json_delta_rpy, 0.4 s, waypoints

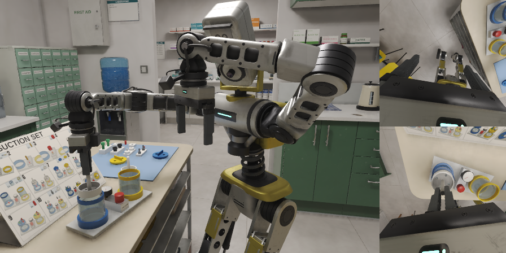R 573 -87 190, 0 0 -100, -49 -87 0, 11. L 360 182 333, 0 0 -100, 0 -100 0, 110. Base. Camera 715 728 520, -51 -82 -25, -85 53 -1

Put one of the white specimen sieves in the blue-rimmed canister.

{"right": {"position": {"x": -0.2, "y": 0.2, "z": -11.2}, "grip": 0.00}, "left": {"position": {"x": 0.0, "y": 0.1, "z": 0.0}}, "base": {"forward": 0.1, "left": 0.0, "turn_left": 0.0}}
